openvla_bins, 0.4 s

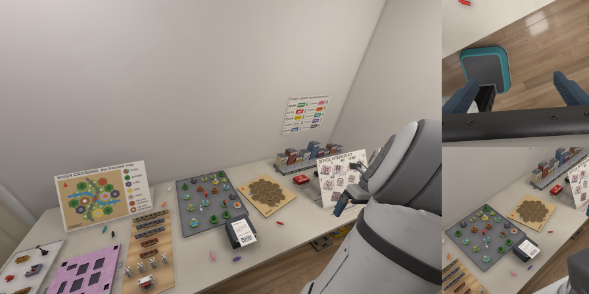R 476 236 527, 0 87 50, 100 0 0, 110. Base. Camera 770, 0 -87 -50

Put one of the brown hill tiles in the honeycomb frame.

127 128 129 128 126 127 255 153 128 167
